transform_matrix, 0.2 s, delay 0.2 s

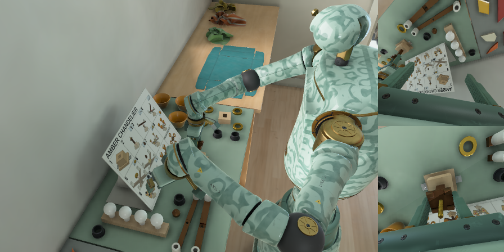R 499 3 122, -1 0 -100, 0 100 0, 47. L 485 366 328, 36 -33 -87, 68 73 0, 110. Base. Camera 247 920 1047, 22 -72 -66, -96 -27 -3
right matrix: -1.000 -0.003 -0.005 0.499 -0.003 1.000 0.004 0.003 0.005 0.004 -1.000 0.122; gripper: 0.047
left matrix: -0.639 0.681 0.358 0.485 0.596 0.732 -0.329 0.366 -0.486 0.004 -0.874 0.328; gripper: 0.110
base: 0.000 0.000 0.000

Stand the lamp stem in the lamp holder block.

right matrix: -1.000 -0.003 -0.009 0.499 -0.003 1.000 0.006 0.003 0.009 0.006 -1.000 0.111; gripper: 0.037
left matrix: -0.639 0.681 0.359 0.485 0.596 0.732 -0.329 0.366 -0.486 0.004 -0.874 0.328
